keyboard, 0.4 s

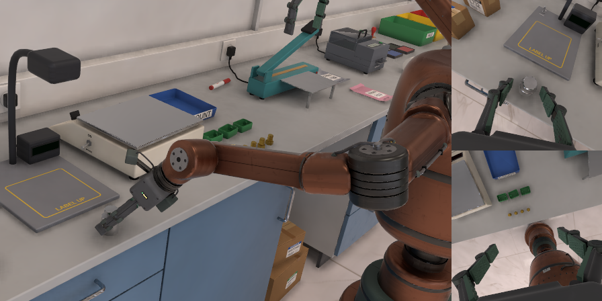R 281 394 1596, 0 100 0, 63 0 77, 138. L -134 739 1069, -56 79 25, 41 0 91, 70. Camera 781, 7 45 89, 99 -15 0

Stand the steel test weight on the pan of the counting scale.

L> w1
